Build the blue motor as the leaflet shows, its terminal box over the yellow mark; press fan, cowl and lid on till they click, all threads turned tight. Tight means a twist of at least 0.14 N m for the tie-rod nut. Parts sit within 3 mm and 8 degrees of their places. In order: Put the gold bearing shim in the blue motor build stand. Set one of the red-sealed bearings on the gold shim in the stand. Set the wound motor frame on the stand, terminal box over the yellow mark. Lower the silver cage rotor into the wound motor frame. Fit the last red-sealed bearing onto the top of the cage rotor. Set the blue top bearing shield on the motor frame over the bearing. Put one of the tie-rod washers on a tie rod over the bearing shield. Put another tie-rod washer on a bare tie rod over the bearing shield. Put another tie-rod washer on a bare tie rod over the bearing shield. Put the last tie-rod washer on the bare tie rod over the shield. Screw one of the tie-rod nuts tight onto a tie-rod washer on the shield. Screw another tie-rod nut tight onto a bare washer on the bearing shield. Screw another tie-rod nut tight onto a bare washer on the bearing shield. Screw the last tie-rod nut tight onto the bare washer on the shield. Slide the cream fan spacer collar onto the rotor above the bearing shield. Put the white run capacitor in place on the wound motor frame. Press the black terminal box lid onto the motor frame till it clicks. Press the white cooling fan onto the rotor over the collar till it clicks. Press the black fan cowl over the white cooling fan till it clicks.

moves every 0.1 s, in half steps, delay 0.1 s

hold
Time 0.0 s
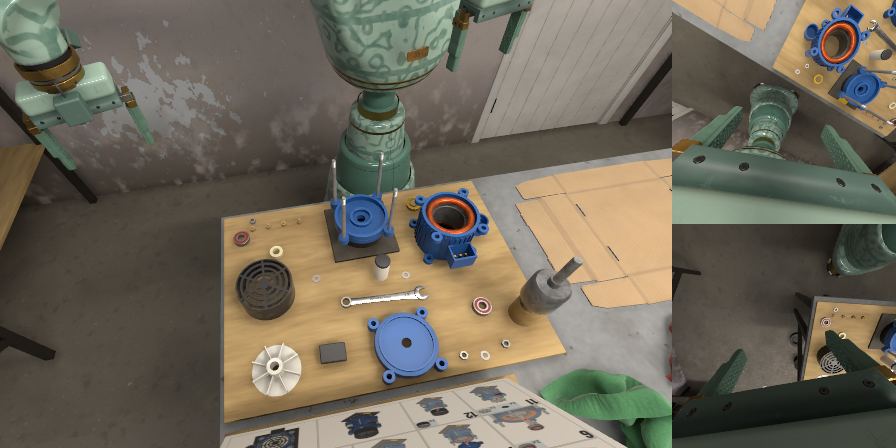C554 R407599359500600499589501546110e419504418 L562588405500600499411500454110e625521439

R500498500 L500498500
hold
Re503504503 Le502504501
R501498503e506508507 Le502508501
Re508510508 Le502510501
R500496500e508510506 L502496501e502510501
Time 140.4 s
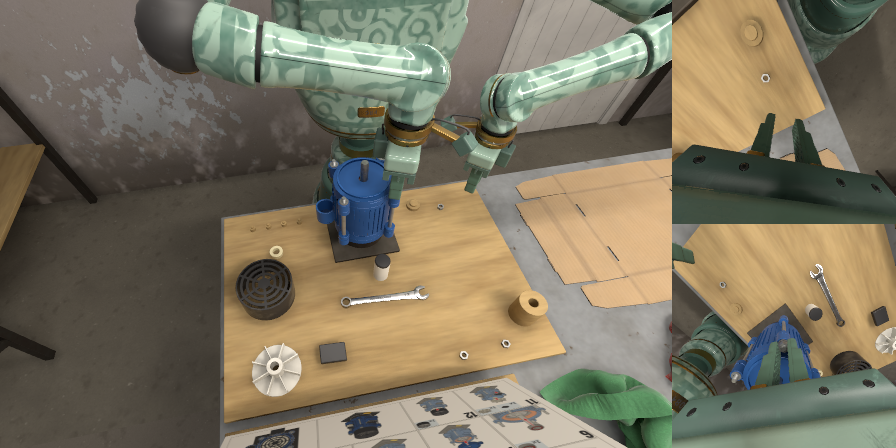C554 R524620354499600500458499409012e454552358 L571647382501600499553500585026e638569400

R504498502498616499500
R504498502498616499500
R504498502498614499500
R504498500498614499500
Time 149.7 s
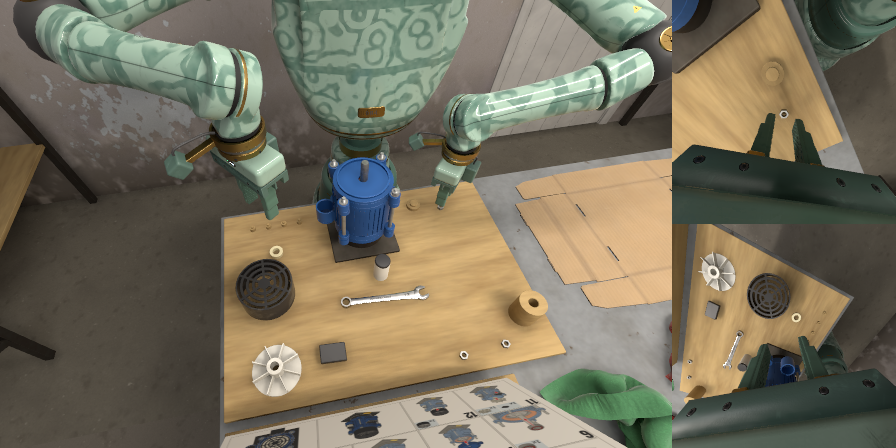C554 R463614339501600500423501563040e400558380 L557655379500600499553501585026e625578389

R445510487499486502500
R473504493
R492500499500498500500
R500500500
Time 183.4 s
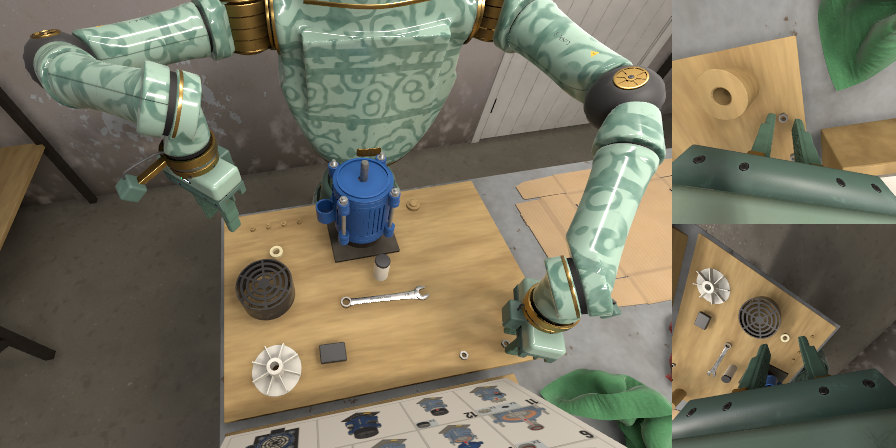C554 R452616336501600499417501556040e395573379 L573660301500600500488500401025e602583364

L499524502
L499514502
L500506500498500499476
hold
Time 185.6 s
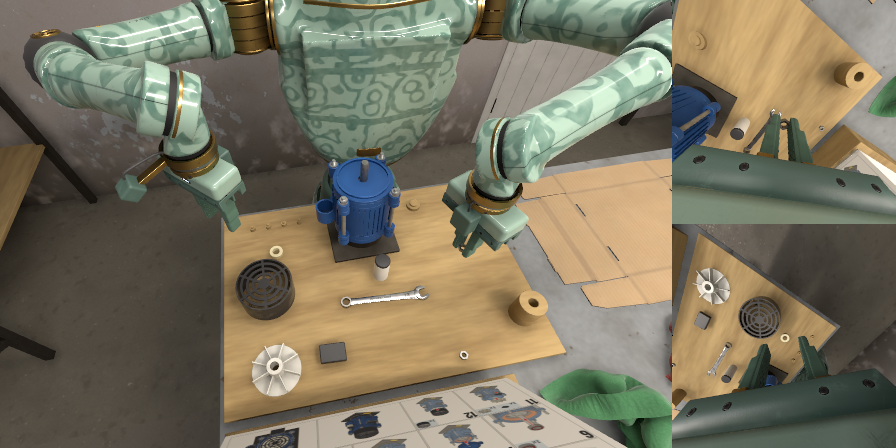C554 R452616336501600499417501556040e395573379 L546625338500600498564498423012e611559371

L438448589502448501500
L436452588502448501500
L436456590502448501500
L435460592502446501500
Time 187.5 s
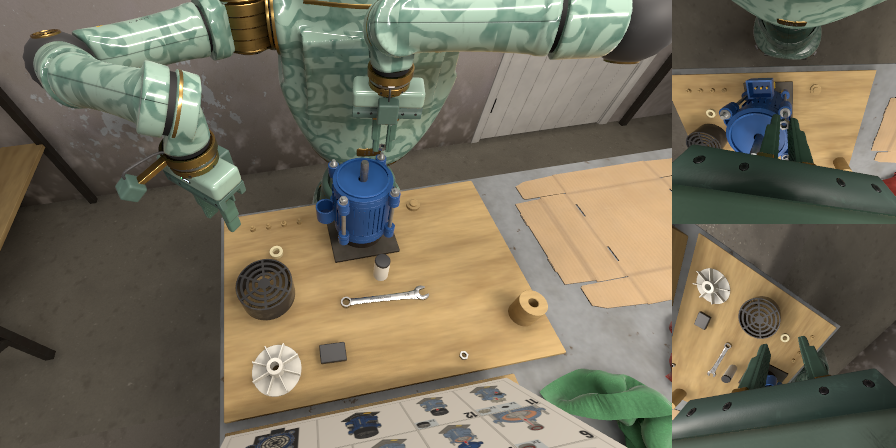C554 R452616336501600499417501556040e395573379 L520616377500600499600500493012e591555365

L503518503
L499514502
L499514502
L499516502
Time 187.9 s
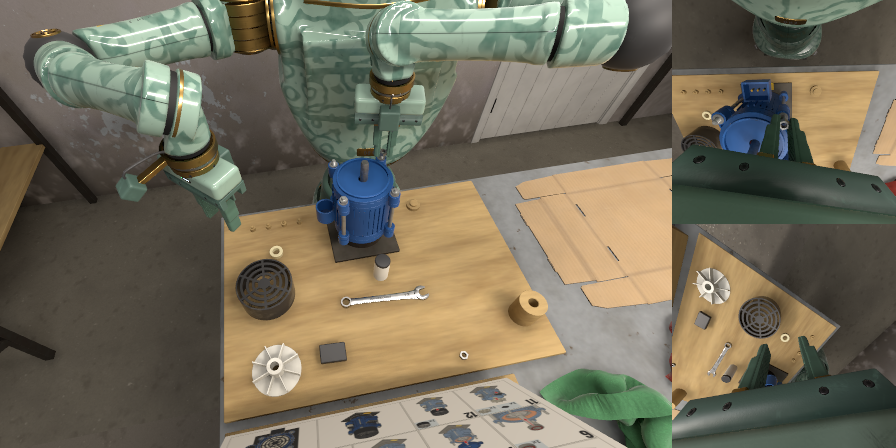C554 R453615336501600499417501556040e395573379 L520618377500600499600500494012e591556364

hold
hold
hold
L499506502
L499500502
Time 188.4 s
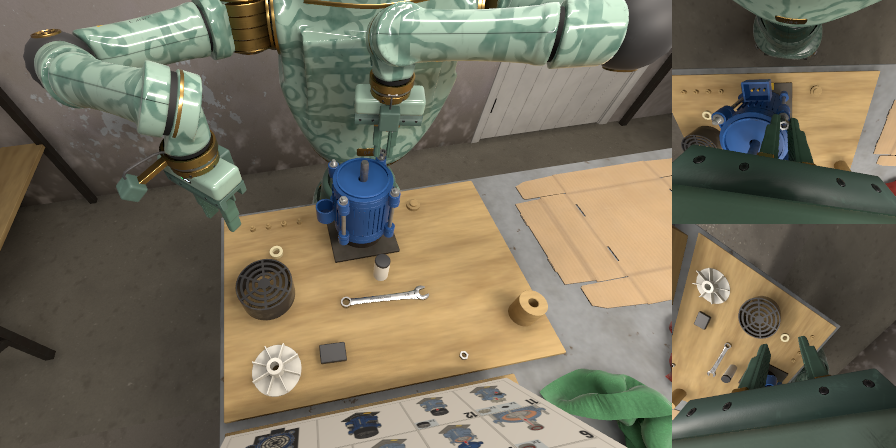C554 R452616336501600499417501556040e395573379 L520618377500600499600500493012e591557364

L499492502
L499486502
L500488500
hold
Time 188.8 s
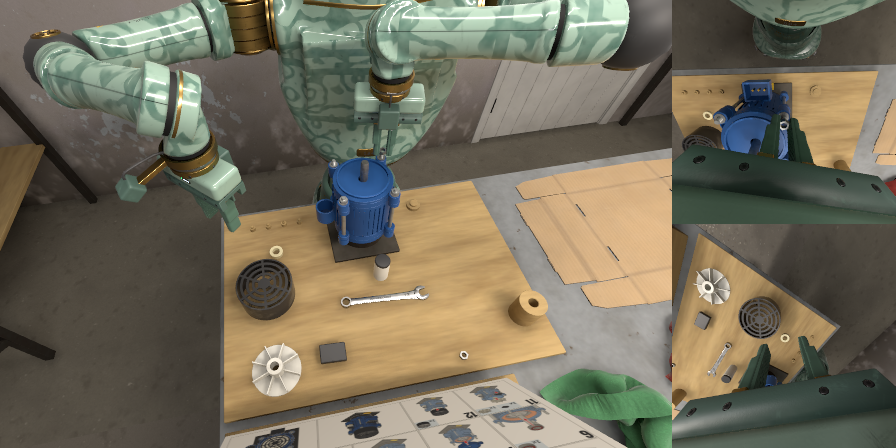C554 R452616336501600499417501556040e395573379 L520617378500600499600500493012e591555365

L500498500
hold
hold
hold
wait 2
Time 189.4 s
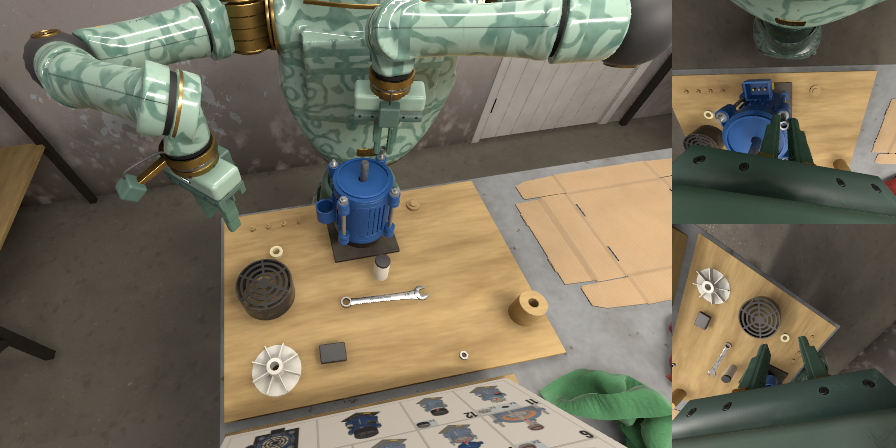C554 R452616336501600499417501556040e395573379 L520616377500600499600500493012e591555365

hold
L501506503498500499500
L501514503
L501518503
L501516503
L502512501
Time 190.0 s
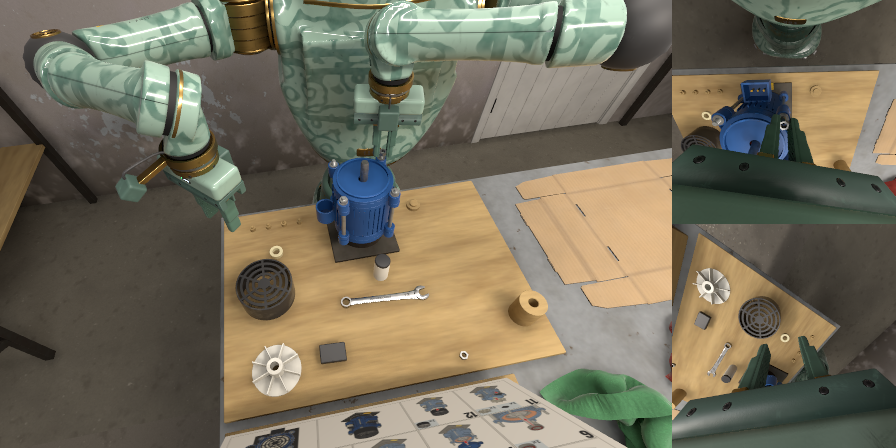C554 R452616336501600499417501556040e395573379 L520619378500600498600500493012e591557364

hold
hold
L502502501500548500500
L501500503501594498500
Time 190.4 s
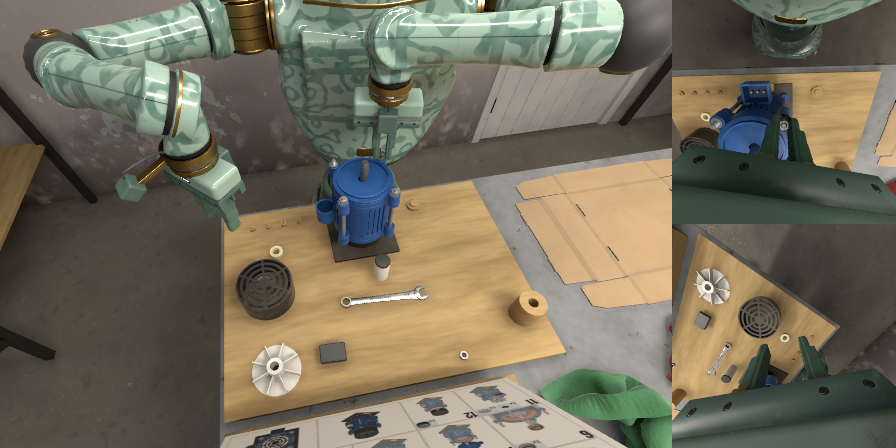C554 R452616336501600499417501556040e395573379 L520620378500600498598500479012e590557364

L498500504501612498500
L498500504500614500500
L498500506500614500500
L498500506501614498500
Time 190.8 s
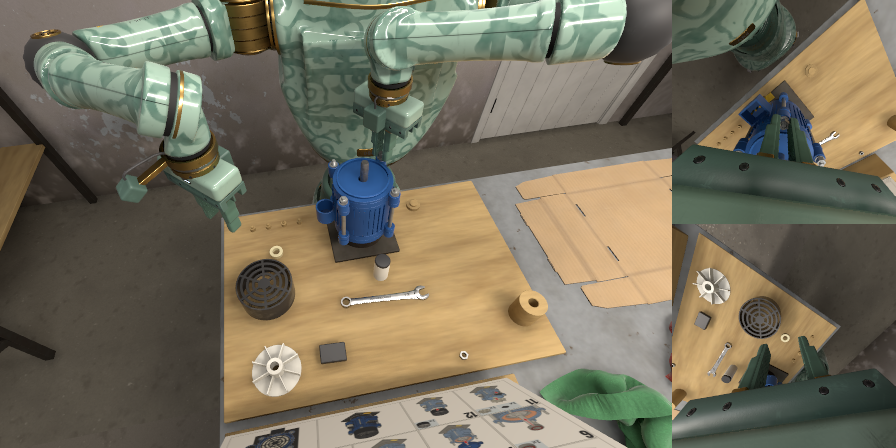C554 R453616336501600499417501556040e395573379 L520620378500600498550498413012e590553365

L497500507500614500500
L497500507500614500500
L498500510501614498500
L498500510503614499500
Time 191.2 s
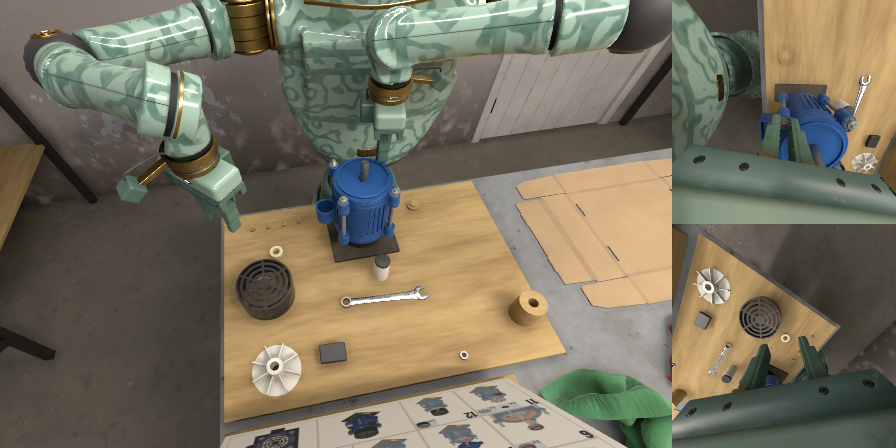C554 R453616336501600500417501556040e395573379 L520620378500600497478497403012e589550366

L498500510503616497500
L500500511503616497500
L500500511503614499500
L502500512503614497500
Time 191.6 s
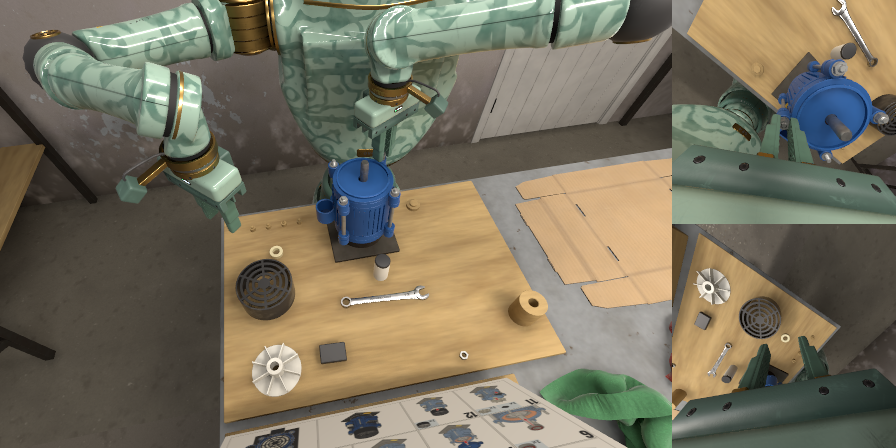C554 R452616336501600500417501556040e395573379 L520620378500600496407498462012e589548367

L502500512503616497500
L503500512503616497500
L503500512503614497500
L504500510504606495500
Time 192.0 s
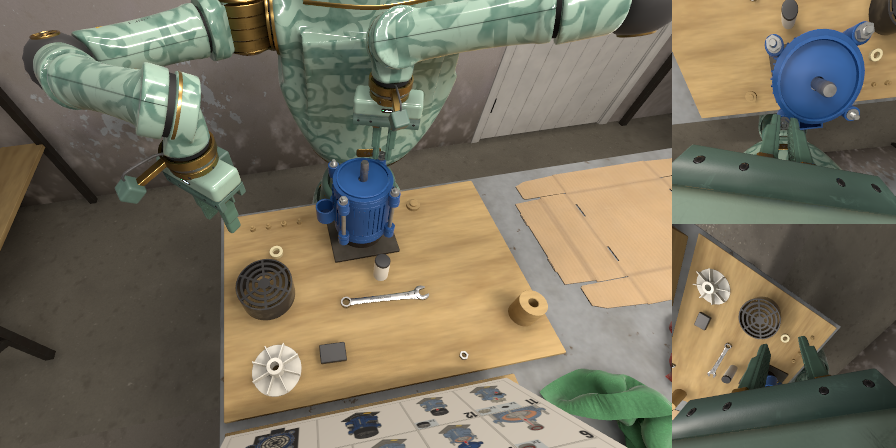C554 R452616336501600500417501556040e395573379 L520620378499600497407500536012e590546368

L504498510502566496500
L504498510502524496500
hold
hold
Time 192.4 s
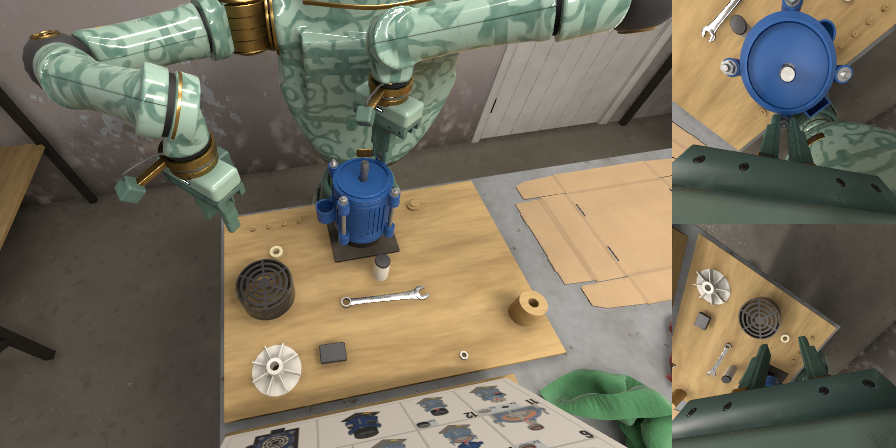C554 R452616336501600500417501556040e395573379 L520620378500600497429501570012e589546368

L504498510503500499510
L504498510503500499507
L502498505501490498500
L501498498501450498500
